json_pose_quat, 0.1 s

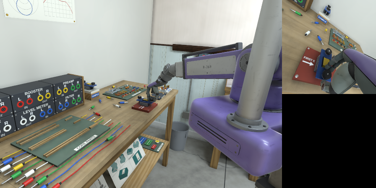R 665 72 68, 0 -1 -100, 92 39 0, 30, tips 15 25 122, 24 70 123, 7 70 123, -8 31 78, -18 32 70. Base. Camera -312 568 466, 87 -37 -32, -38 -92 5
{"arm": {"position": [0.665, 0.072, 0.068], "rotation": [0.000, 0.551, 0.835, -0.003], "gripper": 0.030, "thumb": [0.015, 0.025, 0.122], "index": [0.024, 0.070, 0.123], "middle": [0.007, 0.070, 0.123], "ring": [-0.008, 0.031, 0.078], "little": [-0.018, 0.032, 0.070]}, "base": [0.000, 0.000, 0.000]}

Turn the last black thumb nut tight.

{"arm": {"position": [0.666, 0.072, 0.068], "rotation": [-0.001, 0.330, 0.944, 0.001], "middle": [0.006, 0.070, 0.123]}}
